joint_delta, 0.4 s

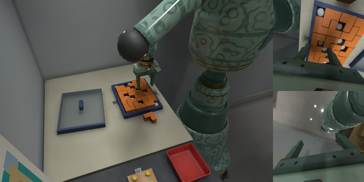R joints -2 60 -54 119 68 -86 80, 131 -282 784, -26 4 -96, 3 100 3, 110. L joints 31 62 -80 121 63 -81 59, 246 271 819, 0 0 -100, 52 85 0, 61. Torso joints 425. Base. Camera -202 898 1410, 48 -60 -64, -78 -63 0

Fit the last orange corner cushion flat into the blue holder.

L413639483535385660456500
